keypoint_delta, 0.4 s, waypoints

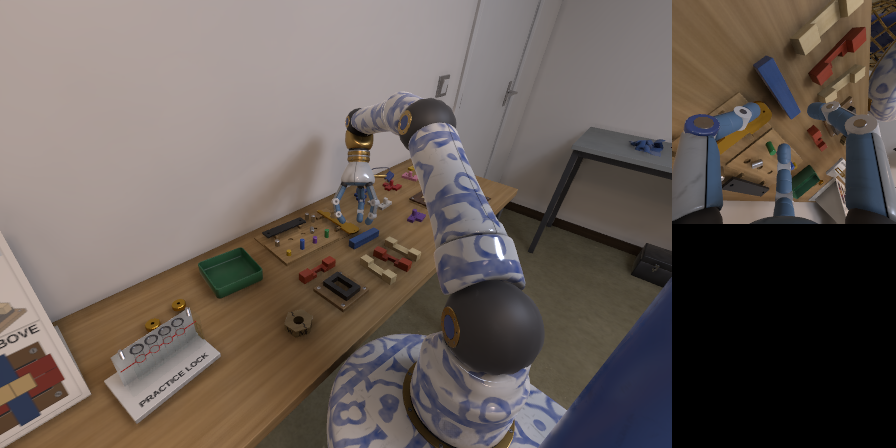R 80 466 764, 2 89 -46, -29 -44 -85, 62, tips 0 -39 147, 34 19 147, -33 19 146. Base. Camera 529, 3 54 84, 100 -5 0

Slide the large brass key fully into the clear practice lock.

R506502502503501497495494493t500500500i500500500m500500500 B500500500
